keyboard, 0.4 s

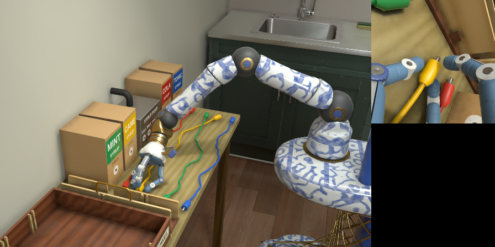R -122 817 1098, -30 57 -77, -90 -43 4, 30, tips 0 -21 146, 20 12 146, -20 12 147. Camera 838, 1 47 88, 100 -2 0

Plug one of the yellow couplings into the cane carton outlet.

> a2 f4 w4 q1 x9 thumb 0 8 -1 index -4 -2 0 middle 4 -3 0
